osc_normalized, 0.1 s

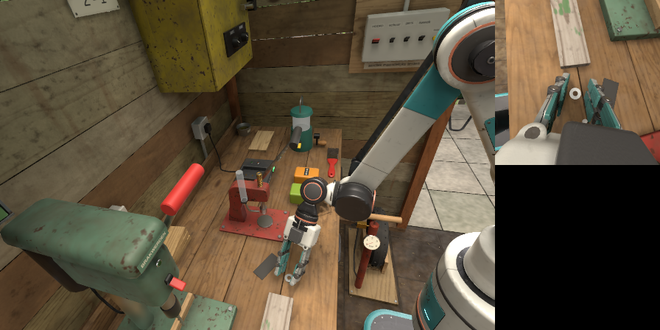R 541 79 40, 22 55 -81, 93 -37 0, 38. Camera 456 465 728, 31 -74 -59, -95 -30 -13

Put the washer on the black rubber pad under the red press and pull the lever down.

[0.004, 0.004, -0.013, 0.000, 0.000, 0.000, 0.35]
